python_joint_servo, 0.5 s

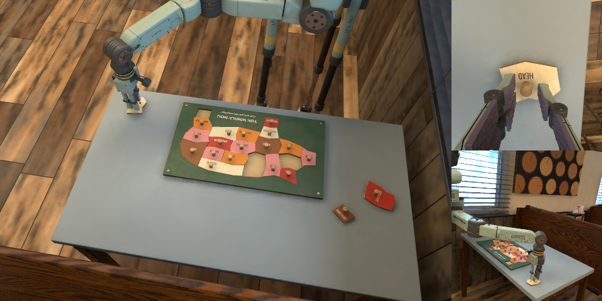R joints 96 90 -93 60 -88 87 -119, 498 -600 40, 0 0 -100, -99 11 0, 28. Torso joints 606. Base. Camera 1260 -143 1069, -51 -8 -86, -16 99 0
arm.servo_j([1.667, 1.573, -1.629, 1.047, -1.544, 1.523, -2.079])
arm.gripper.move(0.028)
torso.move(0.606)
base.move(0.000, 0.000, 0.000)

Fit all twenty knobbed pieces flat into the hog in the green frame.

arm.servo_j([1.666, 1.563, -1.635, 1.045, -1.549, 1.513, -2.080])
arm.gripper.move(0.023)
